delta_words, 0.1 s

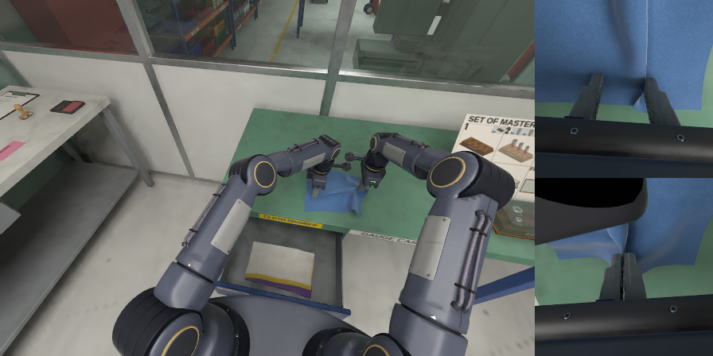R 359 683 520, -1 100 0, 18 0 98, 2. L 190 718 539, -1 100 -1, -18 -1 -98, 44. Base. Head 10 50. Camera 1586, 0 77 64, 100 0 0

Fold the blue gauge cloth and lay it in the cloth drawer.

R right 0 close 2 L down 2 away 3 tipaway 0 close 1 B500500500
